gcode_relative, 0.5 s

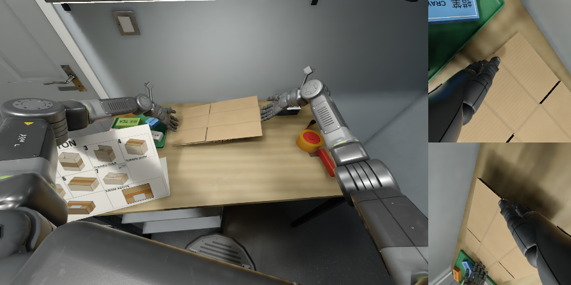R 663 -27 213, 9 99 -15, 41 -17 -89, 30, tips 56 104 75, 27 143 97, 7 154 101, -18 147 95, -40 123 85. L 604 297 99, 37 -87 -32, -32 -44 84, 31, tips 55 -104 74, 27 -144 97, 5 -157 97, -18 -150 91, -40 -123 85. Base. Head 14 52. Camera 64 15 645, 60 15 -79, 24 -97 0

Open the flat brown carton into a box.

T1 G91 G1 X-0.2 Y4.0 Z1.3 A0.0 B0.0 C0.0 S22.9
T1 M100 (middle) 1.4 7.7 -5.2
T1 M100 (ring) 0.7 1.6 -1.2
T2 G91 G1 X-0.6 Y-0.6 Z-0.6 A0.0 B0.0 C0.0 S11.3
T2 M100 (middle) -0.8 5.4 4.4
T2 M100 (ring) 1.4 3.7 2.7
M100 (base) -0.1 0.0 0.1
